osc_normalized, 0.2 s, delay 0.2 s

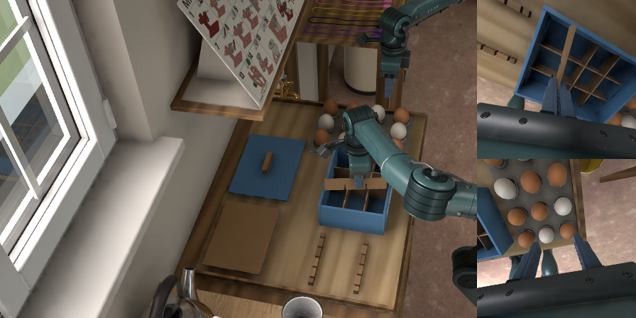R 384 -341 171, 0 0 -100, -18 -98 0, 53. L 474 -33 128, -1 0 -100, 3 -100 0, 2. Base. Camera 513 1111 1428, 15 -68 -72, -99 -10 -11

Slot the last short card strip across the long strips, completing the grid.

[0.000, 0.000, 0.000, 0.000, 0.000, 0.000, 0.03, 0.000, 0.001, -0.076, -0.007, 0.001, -0.055, 1.00, 0.000, 0.000, 0.000]
